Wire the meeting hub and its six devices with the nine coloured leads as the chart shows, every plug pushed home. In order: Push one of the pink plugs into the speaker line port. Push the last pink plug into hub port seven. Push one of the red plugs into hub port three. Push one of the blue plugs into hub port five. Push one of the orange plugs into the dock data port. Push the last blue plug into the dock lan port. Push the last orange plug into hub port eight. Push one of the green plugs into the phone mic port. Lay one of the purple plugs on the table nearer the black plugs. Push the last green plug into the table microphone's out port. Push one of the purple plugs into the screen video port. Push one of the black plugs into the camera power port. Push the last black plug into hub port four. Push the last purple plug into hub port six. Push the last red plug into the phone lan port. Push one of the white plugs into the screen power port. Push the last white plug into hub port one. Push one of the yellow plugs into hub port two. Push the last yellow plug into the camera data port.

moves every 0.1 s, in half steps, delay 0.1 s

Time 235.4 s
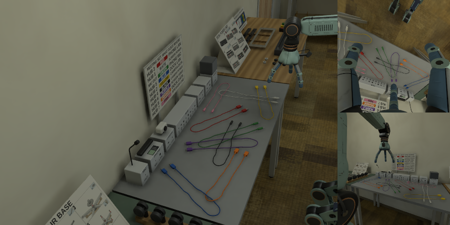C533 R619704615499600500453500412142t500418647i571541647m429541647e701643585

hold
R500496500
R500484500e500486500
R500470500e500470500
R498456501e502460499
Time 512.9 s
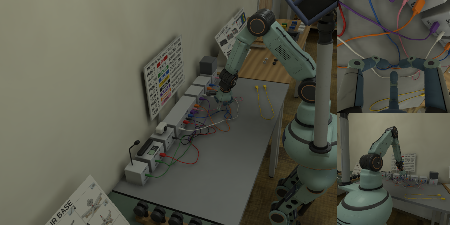C533 R554774680489593536547473584025t500479633i518510633m483510632e592639634

R587506583499532498500
R587506583500532500500
R587506583501532502500
R585506584501532504500
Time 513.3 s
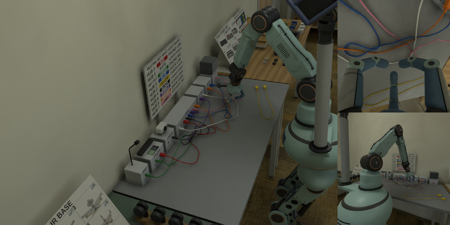C533 R573776698498593537565474571025t500479633i518510633m483510632e600641644

R583508584501532504500
R582508582503530503500
R583510584504530505500
R584512586504530505500
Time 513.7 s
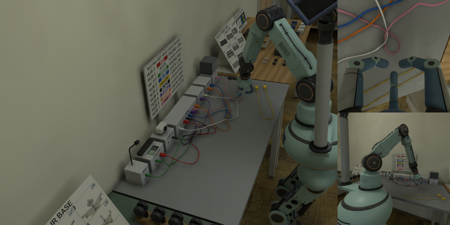C533 R592778716503593537581476554025t500479633i518510633m483510632e608645655

R580514583504526505500
R570514574506524504500
R561516567506520504500
R549518556504516505500
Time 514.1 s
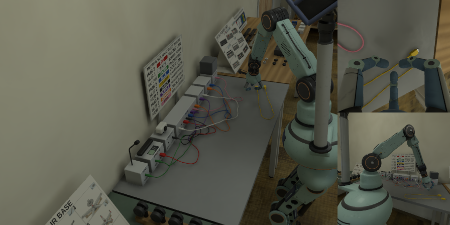C533 R609781733507592539591478536025t500479633i518510633m483510632e616651664

R536520544504512505500
R523522532503508503500
R512518521500504500500
R504510511500502500500
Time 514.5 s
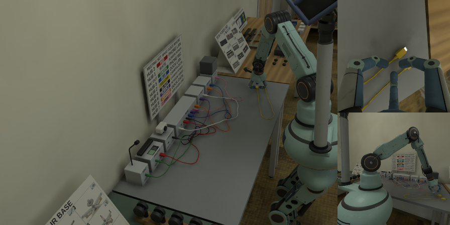C533 R616786741507591540594480528025t500479633i518510633m483510632e619657669

R501506504
R500502500
hold
hold
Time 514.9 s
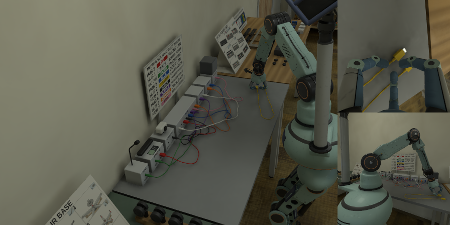C533 R616787742508591540594480528025t500479633i518510633m483510632e619657670

R500504504
R500508511
R501512515
R500516517
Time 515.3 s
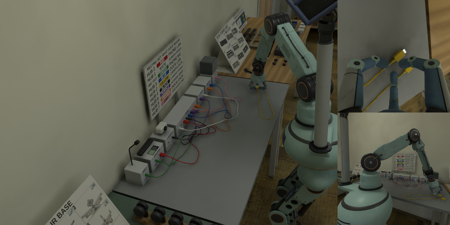C533 R616788743508591540594480528025t500479633i518510633m483510632e619659671

R501518515499500498500
R500516513
R500514506
R500510504t500503500i496498500m504497500
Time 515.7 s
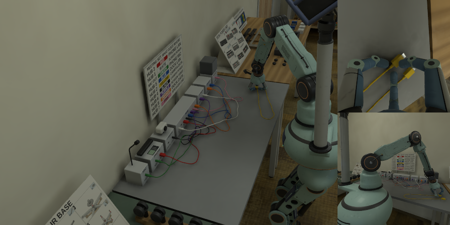C533 R616792746509592539594479528025t500479633i518510633m483510632e619663673

R500508500
R500508500t500503500m504497500
R501510497t500504500i496497500m504498500
R501510497t500504500m504498500
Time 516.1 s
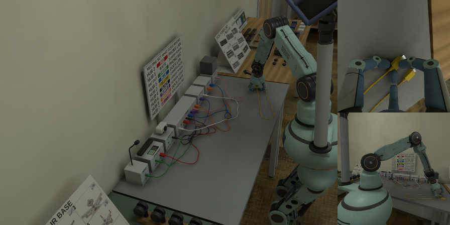C533 R616792747508591540594479528019t500483633i516510632m487508633e619664674

Rt500504500m504498500
R499512498t500504500i500500501m500500499
R499512498t500501499i497498499m504498498
Rt500505496i492495495m509494493
